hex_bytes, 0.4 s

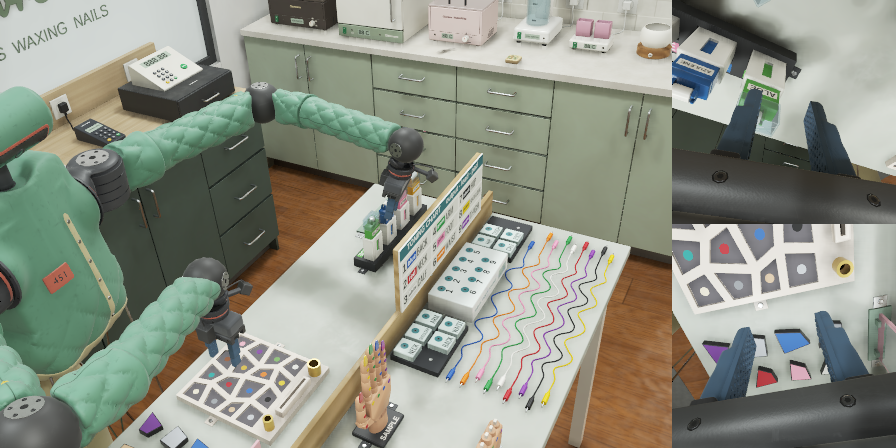R -329 1045 1043, 0 100 0, 86 0 -52, 50. L 59 1039 1540, -21 98 7, -35 -1 -93, 37. Base. Camera 1246, -5 57 82, 100 9 0

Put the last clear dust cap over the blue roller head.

8008008008008008008AA91C79D9848CC84BB7BAAD800800800
